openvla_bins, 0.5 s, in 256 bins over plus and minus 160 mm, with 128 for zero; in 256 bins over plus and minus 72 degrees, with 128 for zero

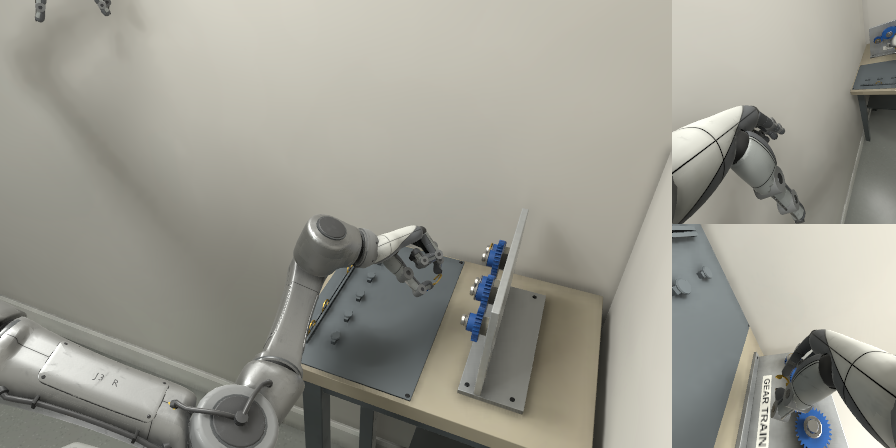R 176 98 996, 71 68 19, 54 -70 47, 10, tips 17 32 123, 18 69 124, 7 48 68, -11 47 60. L -526 -423 1121, 0 81 58, -87 29 -40, 104, tips 9 10 133, 25 -112 135, 6 -113 135, -11 -113 131. Base. Camera 758, 0 -81 -58

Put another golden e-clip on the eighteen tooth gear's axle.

148 120 110 116 144 106 0 128 128 128 128 128 128 128 128 128 128 128 128 128 128 128 128 128 128 255 128 128 128 128 128 128 128 128 128 128 128 128 128 128 128
